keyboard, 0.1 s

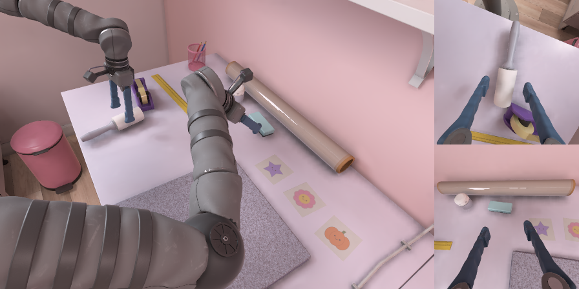R 105 513 586, 48 74 48, 71 0 -71, 82. L -294 586 692, -10 99 -9, -67 0 74, 82. Camera 652, 4 73 68, 100 -5 0

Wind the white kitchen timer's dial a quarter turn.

L> a1 f8 s1
